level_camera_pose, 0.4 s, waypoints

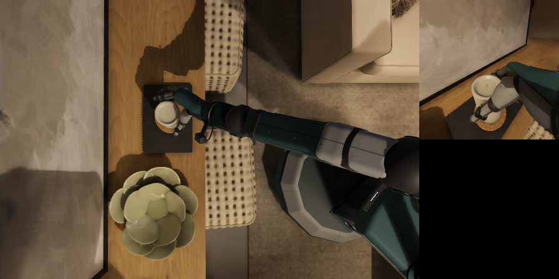R -95 925 90, -61 72 -32, -46 0 89, 96, tips 15 -9 124, 21 102 125, 4 103 126. Camera 1762, 2 100 2, 100 -2 0
R476731273439572468454500589096t500500500i500500500m500500500

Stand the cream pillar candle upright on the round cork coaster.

R479727274438572469455500590096m500499500
